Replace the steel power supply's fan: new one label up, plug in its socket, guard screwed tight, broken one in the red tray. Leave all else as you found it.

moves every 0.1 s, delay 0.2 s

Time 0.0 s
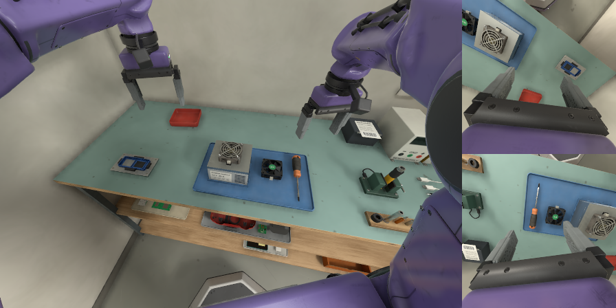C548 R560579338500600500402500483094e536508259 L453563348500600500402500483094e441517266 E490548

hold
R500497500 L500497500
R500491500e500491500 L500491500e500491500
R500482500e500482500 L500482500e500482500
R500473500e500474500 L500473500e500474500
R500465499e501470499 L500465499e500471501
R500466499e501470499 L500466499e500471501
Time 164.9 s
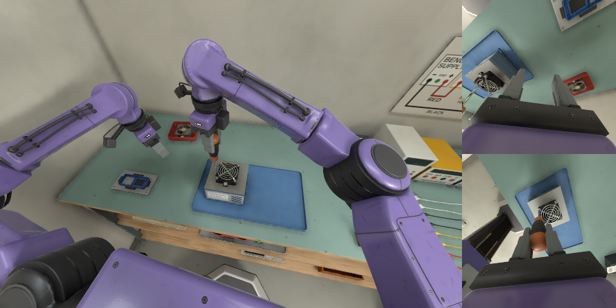C550 R486590330500600499525501597028e555560288 L438611346516598513436500577056e374573277 E516550

R501504500500544500500e505488498
R501504500500568500500e507480496
R500505500499580500500e506475494
R500504501499584500500e504473493
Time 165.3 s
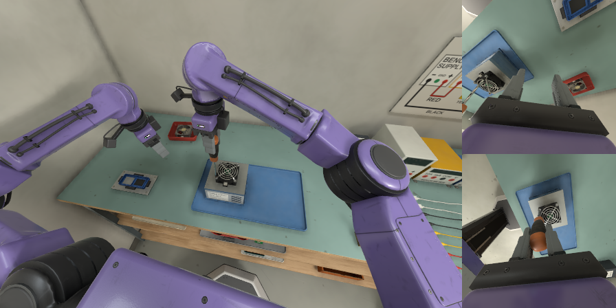C550 R486590330499600500546501589028e555558288 L438611346516598514436499577056e374573278 E516550

R499503500499585500500e503471491
R499503500500586500500
R500503500500586500500e499471489
R500503500499586500500
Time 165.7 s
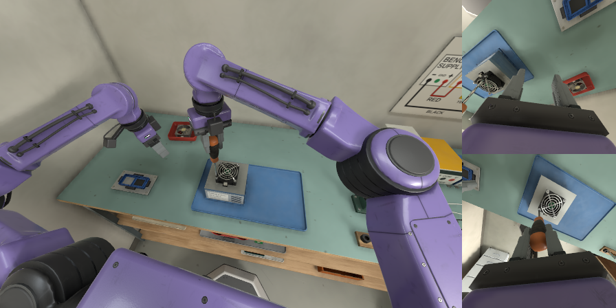C550 R486591330499600500598501521028e557549285 L438611346516598513436500577056e374573278 E516550

R500503500499586500500e496476489
R500503500499586500500
R499502500499586500500e491478487
R499502500499586500500
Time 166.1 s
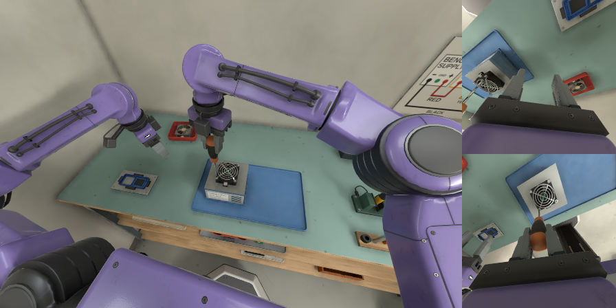C550 R486591329498600500578501437028e556541281 L438611346516598513436500577056e374573277 E516550

R499502500499586499500
R499502500499586499500e483478483
R500502500499586499500e485482486
R500502500499586500500e490490492
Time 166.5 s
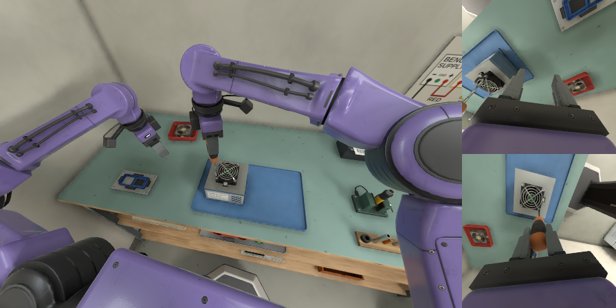C550 R486591330499600501499501400028e552534276 L438611346516598513436500577056e374573277 E516550

R500502500499585500500e494496496
R500502500499585500500e497501500
R500502500499585500500e498503502
R500502500499586500500e499503502
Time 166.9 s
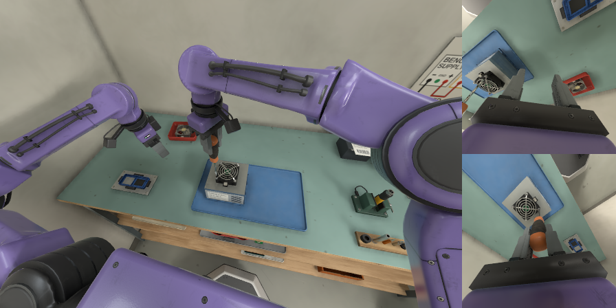C550 R486591330500600501422501438028e549531274 L438611346516598513436500577056e374573277 E516550

R500502500499586500500e499503502
R501502500499586501500e500502502
R501501500499581501500e501503503
R500501500499561501500
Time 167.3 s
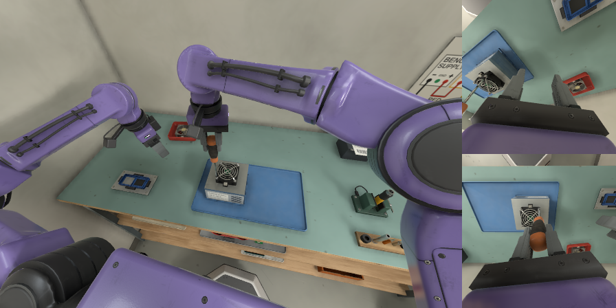C550 R486591330501600501402501522028e549532274 L438611346516598513436500577056e374573277 E516550

Re502503503
hold
hold
R500501499500503501500
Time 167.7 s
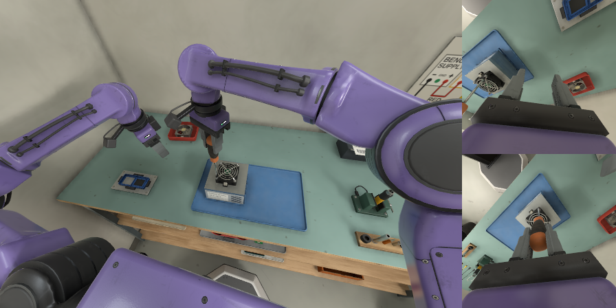C550 R486591330501600500426501567028e549532275 L438611346516598513436500577056e374573277 E516550

hold
hold
hold
R499502500499518500500e499502501
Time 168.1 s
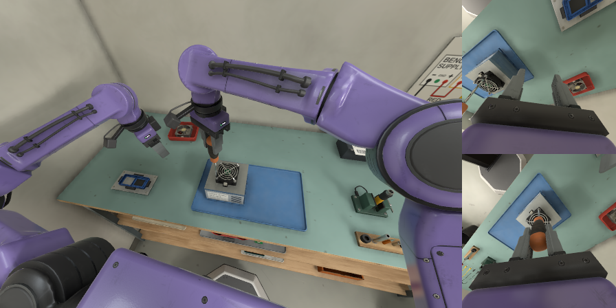C550 R486591330501600500427500568028e549532275 L438611346516598513436500577056e374573277 E516550

R499502500500535500500e498501500
R499502500500550500500e497501500
R500502500500553500500e499501500
R500502500500542500500
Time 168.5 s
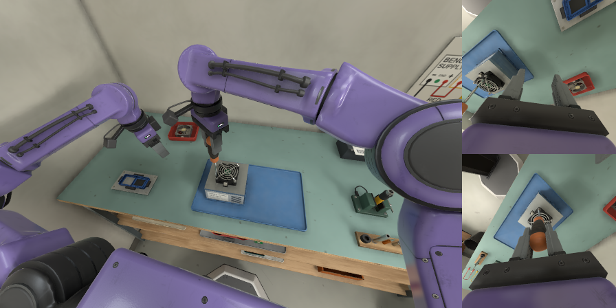C550 R486591330501600500441501580028e549532275 L438611346516598513436500577056e374573277 E516550

hold
hold
hold
hold
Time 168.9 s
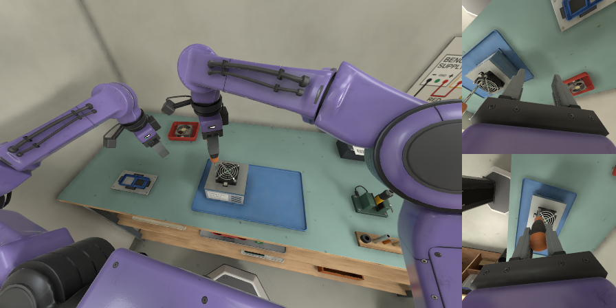C550 R486591330501600499477501597028e549532275 L438611346516598513436500577056e374573277 E516550

hold
R500502500500494500500
R500501500500488500500
R500496500500487500500e504504504
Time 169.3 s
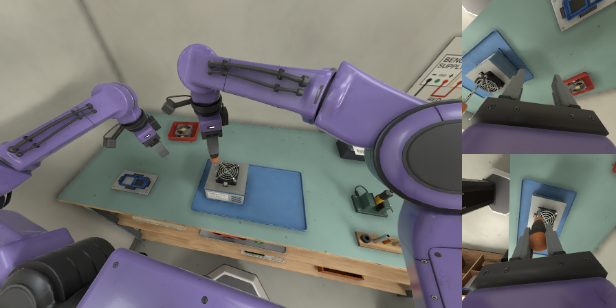C550 R486591330501600500478501598028e549532275 L438611346516598513436500577056e374573277 E516550

R500492500499486500500e503504503
R501490501499471500500e506507506
R502491501500450500500e509511509
R504494502500431500500e513516512
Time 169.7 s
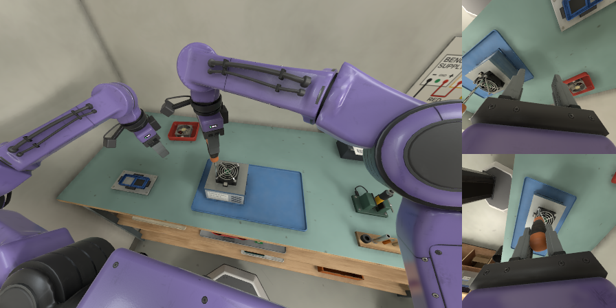C550 R486590330501600499462501593028e549533275 L438611346516598513436500577056e374573277 E516550

R505495503500421501500e515520514
R507496505500418501500e515523515
R508496506500417500500e515525514
R510497507501417500500e514526514
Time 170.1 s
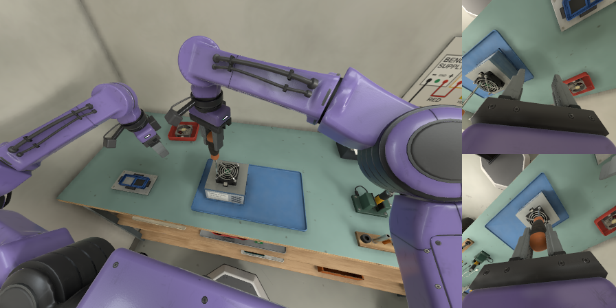C550 R487588331501600500409501541028e554539280 L438611346516598513436500577056e374573277 E516550

R511497508501416500500e512527514
R512497509501416500500e511529513
R513497509500416500500e509529512
R514498510500417500500e506530511
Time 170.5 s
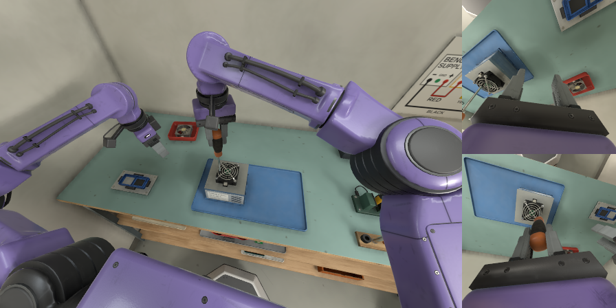C550 R491587333500600501410500456028e558547284 L438611346516598513436500577056e374573277 E516550

R514498510500417500500e505531509
R515498510501417500500e503524508
R515499510501416500500e505516504
R515499510501416500500e504507502
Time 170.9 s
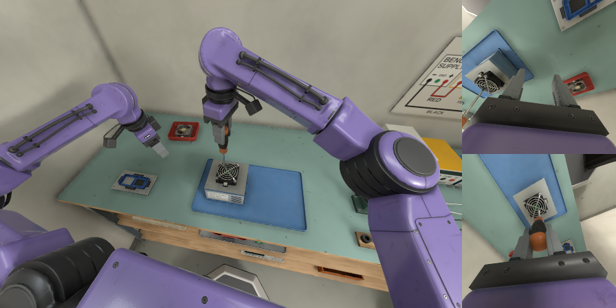C550 R495586336498600501477500403028e560556287 L438611346516598513436500577056e374573277 E516550

R515499510501416500500e505504501
R515499509501416500500e504501501
R514500509501416500500e503501501
R514500508501416500500e504498500
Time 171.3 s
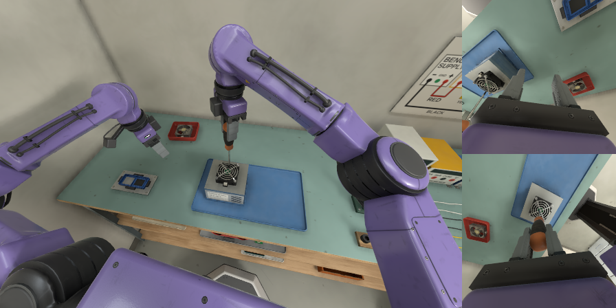C550 R499586339498600500561501421028e561558288 L438611346516598513436500577056e374573277 E516550

R513501508500416500500e503500499
R512501507500416500500e501498500
R511501507500416500500e500499500
R509501506501416500500e501500500
